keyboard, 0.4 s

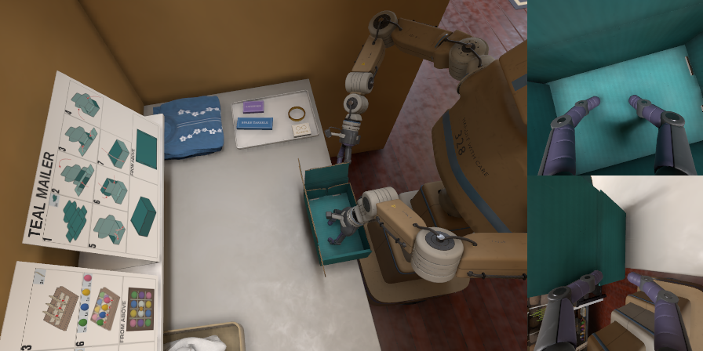R 185 1063 553, -22 62 -75, -8 76 65, 36, tips 0 -27 146, 0 26 147. L 137 1122 352, -40 92 3, 7 0 100, 42, tips 0 29 146, 0 -30 148. Base. Camera 1942, -8 89 46, 100 9 0

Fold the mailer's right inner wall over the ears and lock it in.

L> a1 r11 s10 q2 z7 thumb 0 -1 1 index 0 5 -1
